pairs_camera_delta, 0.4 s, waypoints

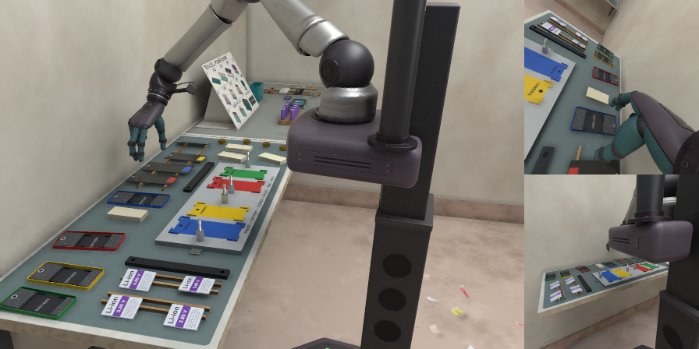R -311 -66 1271, -2 92 38, -48 33 -81, 86, tips 15 -4 124, 24 97 125, 6 98 125, -9 41 66, -21 39 59. Base. Camera 573, 1 -92 -39

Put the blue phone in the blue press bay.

position x=-68 y=+75 z=-4 rotation rx=+0.1 ry=-18.0 rz=-7.8 grip=+1 thumb thumb_x=+0 thumb_y=+0 thumb_z=+0 index index_x=+0 index_y=+0 index_z=+0 middle middle_x=+1 middle_y=+0 middle_z=+0 ring ring_x=+0 ring_y=+0 ring_z=+0 little little_x=+0 little_y=+0 little_z=+0 | base forward=+0 left=+0 turn_left=+0.0
